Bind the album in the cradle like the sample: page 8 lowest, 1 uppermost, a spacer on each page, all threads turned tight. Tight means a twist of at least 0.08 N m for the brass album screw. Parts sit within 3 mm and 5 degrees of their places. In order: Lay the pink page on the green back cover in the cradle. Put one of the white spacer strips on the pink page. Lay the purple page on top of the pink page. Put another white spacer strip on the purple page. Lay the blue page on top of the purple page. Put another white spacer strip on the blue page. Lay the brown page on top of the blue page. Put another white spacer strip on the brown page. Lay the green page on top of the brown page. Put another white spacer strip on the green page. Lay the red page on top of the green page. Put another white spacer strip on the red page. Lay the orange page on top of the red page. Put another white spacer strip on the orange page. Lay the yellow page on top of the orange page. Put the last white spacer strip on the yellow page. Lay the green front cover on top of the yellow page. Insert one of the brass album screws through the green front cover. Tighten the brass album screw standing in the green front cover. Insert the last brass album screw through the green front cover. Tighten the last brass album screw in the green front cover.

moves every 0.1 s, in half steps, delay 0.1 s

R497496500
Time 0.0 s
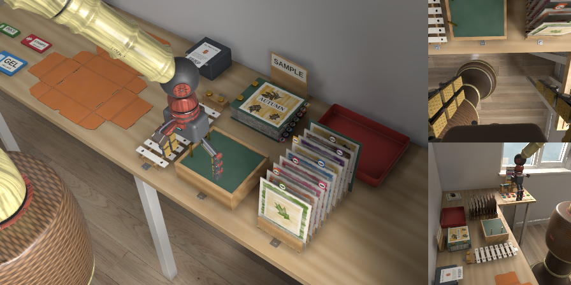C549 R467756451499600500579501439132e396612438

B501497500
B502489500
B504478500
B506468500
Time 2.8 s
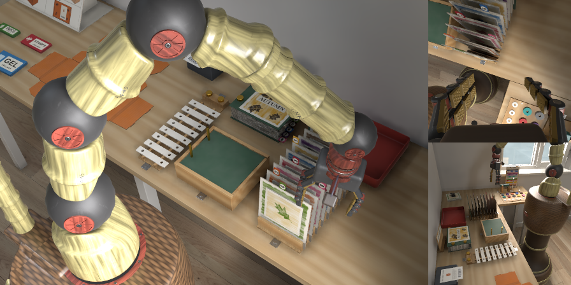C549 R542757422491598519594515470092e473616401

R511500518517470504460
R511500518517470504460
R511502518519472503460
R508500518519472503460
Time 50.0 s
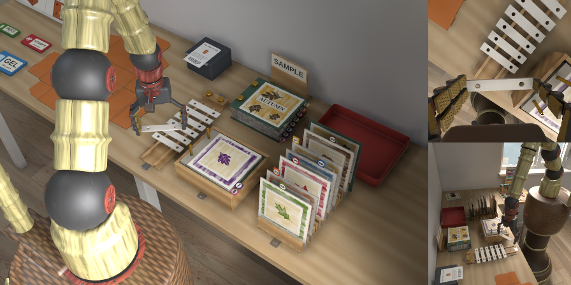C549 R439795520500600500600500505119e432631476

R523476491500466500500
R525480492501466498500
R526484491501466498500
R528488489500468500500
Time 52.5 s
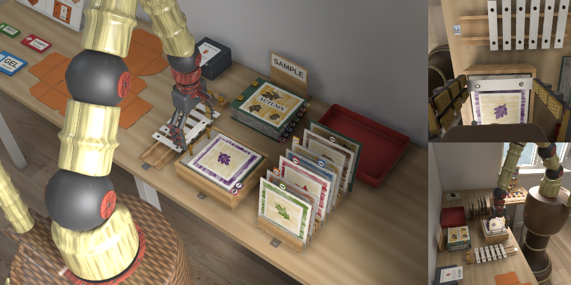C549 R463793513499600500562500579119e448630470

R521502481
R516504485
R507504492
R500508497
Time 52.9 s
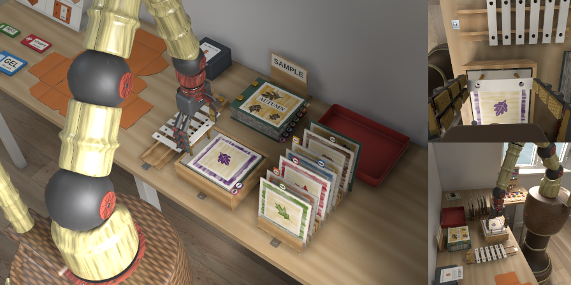C549 R466794511499600500562501578119e450630470

R498510499
R500506497
hold
hold
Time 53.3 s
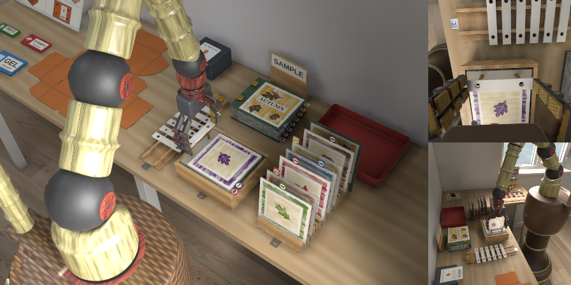C549 R466795511499600500562501578119e451631471

R500500497
R500494497
R498492499501502498500
hold
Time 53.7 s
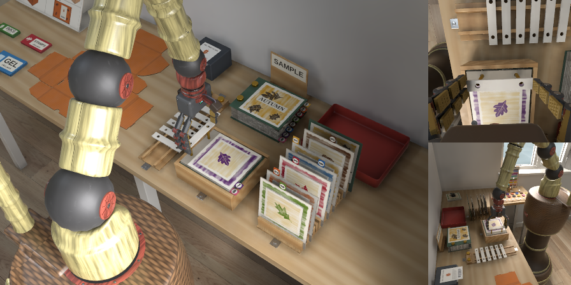C549 R466795511499600500563500578119e451631471

R497498497500502500500
R500502497
R500504497
R500504497
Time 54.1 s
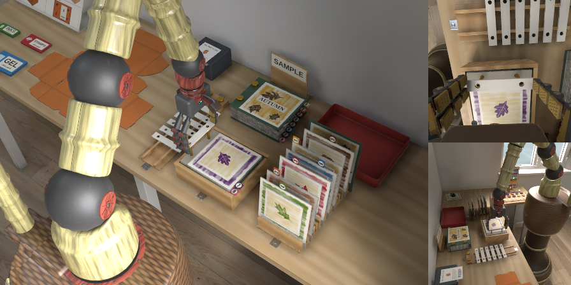C549 R466796511500600500564500577119e450631471

R500502497
hold
hold
R500516497
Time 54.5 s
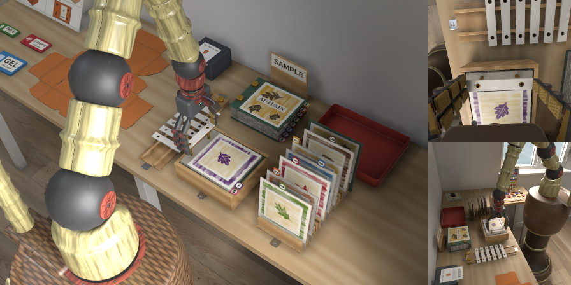C549 R466796511500600500564500577119e450632471

R501536496
R503546497
R501540498500500500510
R500522497500500500509
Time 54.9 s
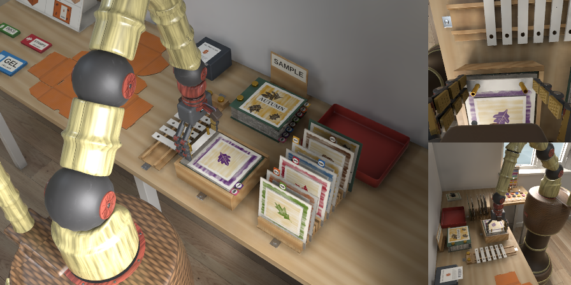C549 R466805511499600500564501577119e452637476

hold
R498500496
hold
hold
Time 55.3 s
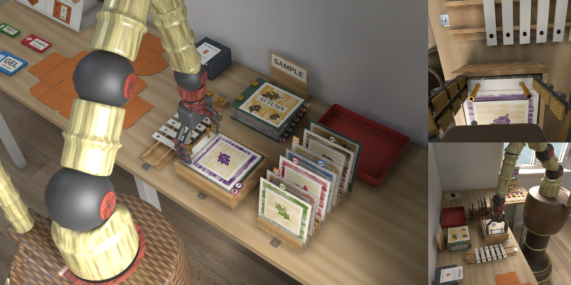C549 R466807511500600500564501577125e453639477

hold
hold
R503448497
R504404495
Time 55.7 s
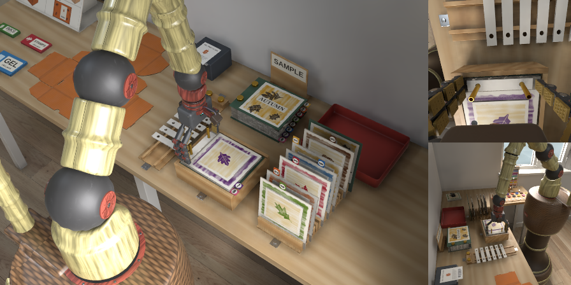C549 R466806510499600499564501577128e453639477

R513388490503500503500
R525398480505500507460
R547410469507500511460
R565418461508500515460
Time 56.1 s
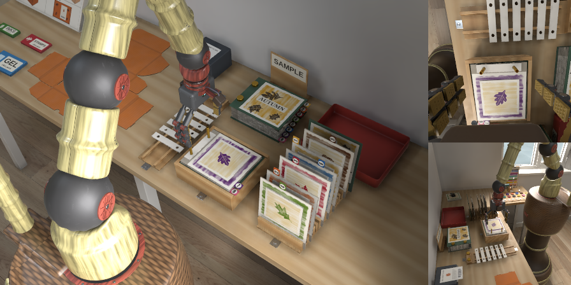C549 R470784508497600503564500577128e451624463

R572424456510500519500
R572424456510500519500
R572430453510500516460
R574440453510502516460
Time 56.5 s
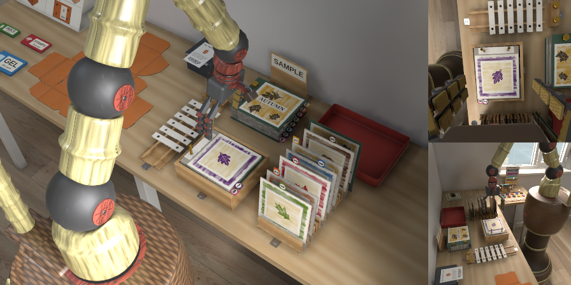C549 R485768499483598511563502577118e458615446

R579452451510502516460
R583462450510500516460
R585476447510500516460
R588486446510500516460
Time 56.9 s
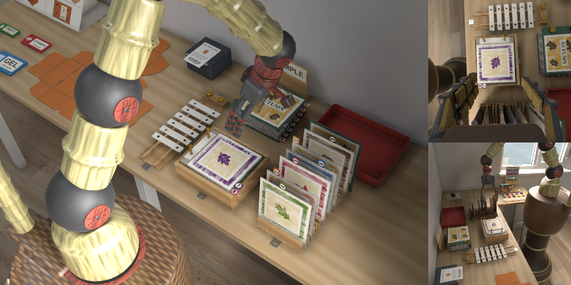C549 R502758489471594519563504577082e467614434

R592494445510500516460
R592500445510500516460
R591502443510502516460
R589500445510502516464
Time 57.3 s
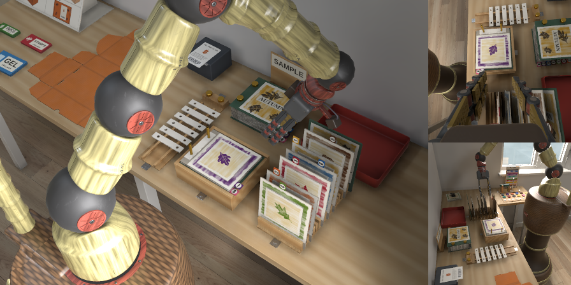C549 R522757478459587527563506578045e483621428

R591500446510500513500
R588502446510500513500
R580510450508500515500
R572518453510500513500
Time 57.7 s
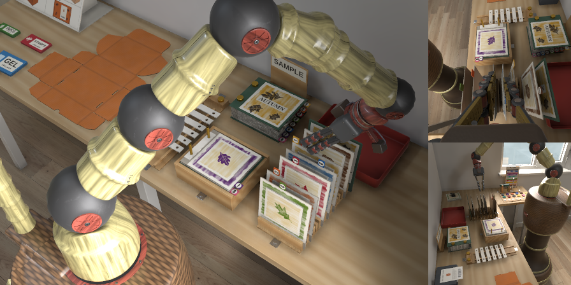C549 R543758466449579533562507578014e500632421

R561532460507502511500
R550542464505502510500
R541552467506500508500
R535552469505500507500
